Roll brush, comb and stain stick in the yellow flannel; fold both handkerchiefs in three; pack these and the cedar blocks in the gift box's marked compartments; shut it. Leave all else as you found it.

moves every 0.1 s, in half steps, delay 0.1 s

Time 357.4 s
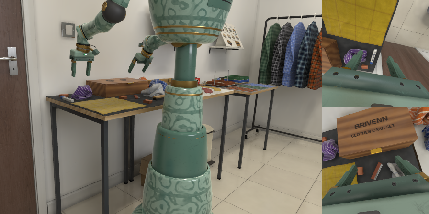C512 R462530645457582538567500574110e553458627 L396531575484598514434500425070e450459514

R500498500e513536509 Le501542494
Re511538510 Le502542496
Re510538508 L501498502e501542497
Re507538507 Le502542499
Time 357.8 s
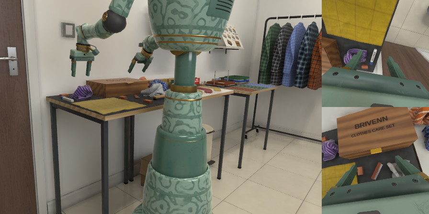C512 R462529645457582538567500574110e556466629 L396531575484598514433500425070e451468512

Re507538507 L500500500e501542502
Re506538506 Le501542502
Re504538507 Le499540503
Re504538507 Le500540504
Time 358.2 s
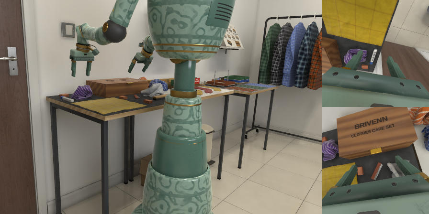C512 R462529645457582538567500574110e557475631 L396531575484598514433500425070e451478511

Re502538506 Le500540507
Re502538506 Le500540507
Re500540504 Le498540508
Re499540503 Le497540511
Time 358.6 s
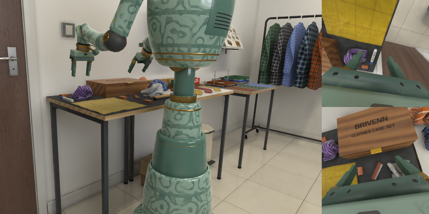C512 R462529645457582538567500574110e558483632 L396531575484598514433500425070e451487512

Re498540504 Le499540513
R502500499e496540505 Le500540514
Re496540505 Le499540517
Re492540503 L498500501e498540520
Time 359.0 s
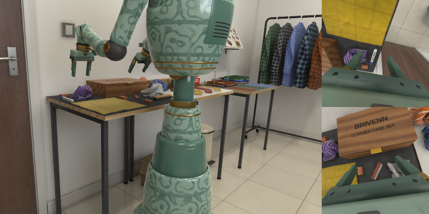C512 R462529645457582538567500574110e557492633 L396531575484598514433500425070e451496515

Re491542501 Le499540522
Re491540501 L500500500501500497500e502538522
Re491532501 Le501530521
Re493526500 L500500500500500500500e501524516
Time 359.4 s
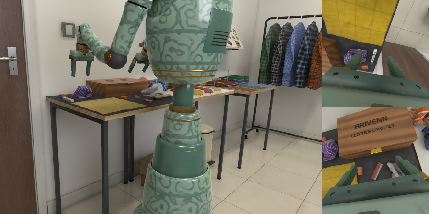C512 R462530645457582538567500574110e556501634 L396531575485598514433501426070e451505519

R500500500e493522500 Le501520513
Re494518499 Le501516513
Re496514500 Le503514512
R500502500
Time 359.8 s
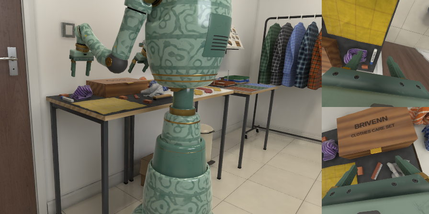C512 R462529645457582538567500574110e554506634 L396531575485598514433500425070e452509523

Re497508499 L502502499e502506506
Le500506504
L500500500
hold
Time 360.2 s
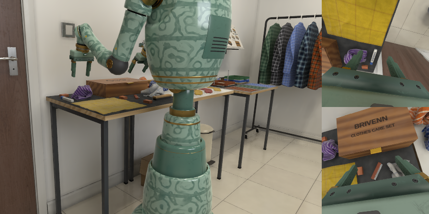C512 R462530645457582538567500574110e553508634 L396531575485598514433500425070e452511524

hold
R500502500500500500462
R496508505501500502500
R492518510504500502500
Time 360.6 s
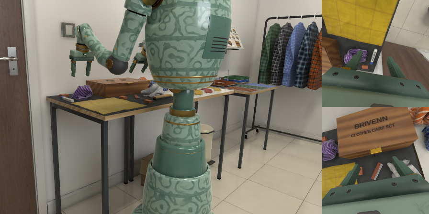C512 R462530645457582538567500574077e553508634 L396531575485598514433500425070e452511524

R486528516505500504500
R481536522503498505500
R479540523504498507500
R479540523504500507500
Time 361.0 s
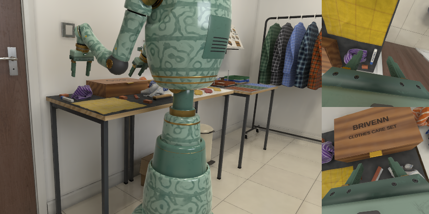C512 R458537649455579541567500575072e554507636 L396531575485598514433500425070e452511524

R481538522503500505500
R479538520504500502500
R483536518
R485530514
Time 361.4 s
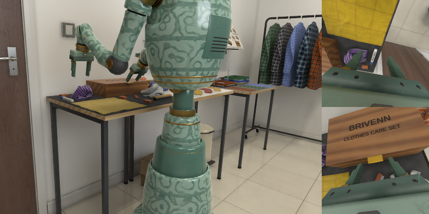C512 R453546654453577543567499574072e552506637 L396531575485598514433500425070e452511524

R488522510
R493514507
R497506502
hold
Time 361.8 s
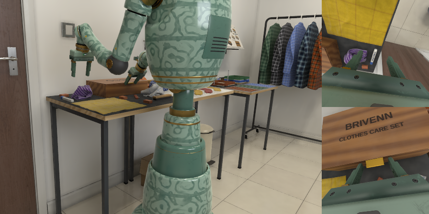C512 R451550656453577543567499575072e550505637 L396531575485598514433500425070e452511524

hold
hold
R500500500
R500500500498500501496
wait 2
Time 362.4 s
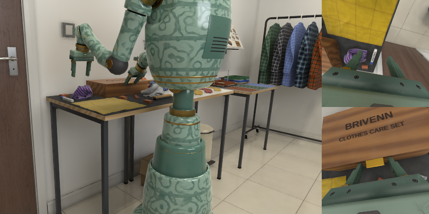C512 R451550656452577543567500575068e550505637 L396531575485598514433500425070e452511524

R502500499500500500496
hold
R500498500500500500496
hold
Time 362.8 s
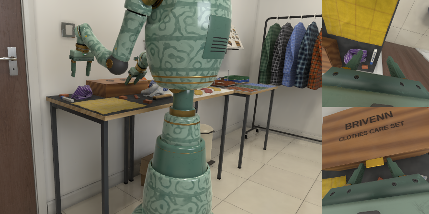C512 R451551656452577543567500575060e550505638 L396531575485598514433500425070e452511524

R500498500500500500496
hold
R500500500502500499496
hold
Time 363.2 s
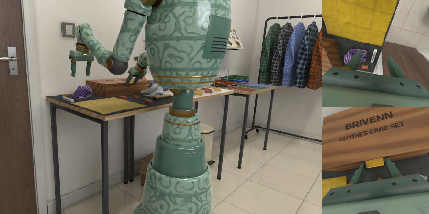C512 R451550656452577543567500575052e550505638 L396531575485598514433500425070e452511524

R502500499500500500496
hold
R502498499500500500496
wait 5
R502494499501500502500
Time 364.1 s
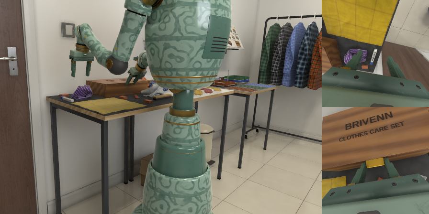C512 R451550656453577543567500574050e549505637 L396531575485598514433500425070e452511524

R502490499
R502490499
R500488500501498502500
R500484500504498502500
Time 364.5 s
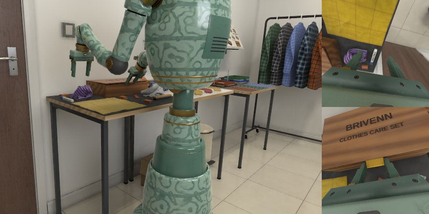C512 R451549656452576543567500574050e550505637 L396531575485598514433500425070e452511524

R500478500505498504500
R500476500
R498472501505498504500
R497466502506498506500
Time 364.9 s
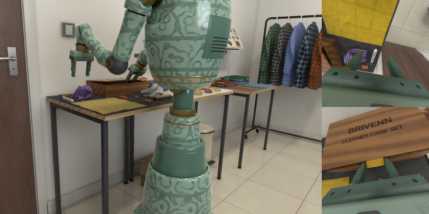C512 R451545657451575545567500574050e550505638 L396531575485598514433500425070e452511524

R496458505506498506500
R494454506506498506500
R491450508507498507500
R488446510507500507500
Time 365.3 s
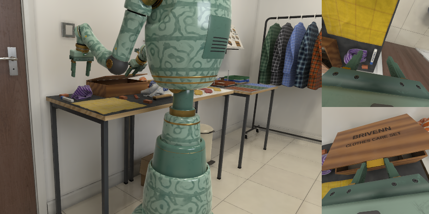C512 R449535658447570548567499574050e550504639 L396531575485598514433500425070e452511524

R485446514505500508500
R484448515506498510500
R485456514507498507500
R486466511506498506500
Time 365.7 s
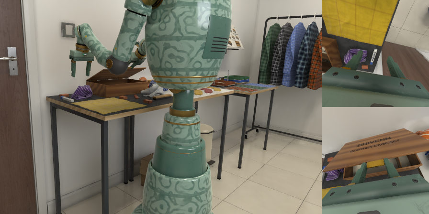C512 R446524661443565551567500574050e548503641 L396531575485598514433500425070e452511524

R491478508
hold
hold
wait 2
R495490503501500502500
